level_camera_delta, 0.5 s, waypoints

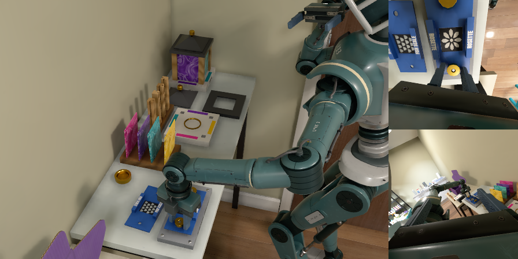R 340 533 1135, -64 7 -76, -73 25 64, 110. L -40 925 725, 0 100 0, 84 0 -54, 37. Base. Camera 974, 0 63 77, 100 0 0

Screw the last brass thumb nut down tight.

R500500500 L500500500500364500500 B500500500
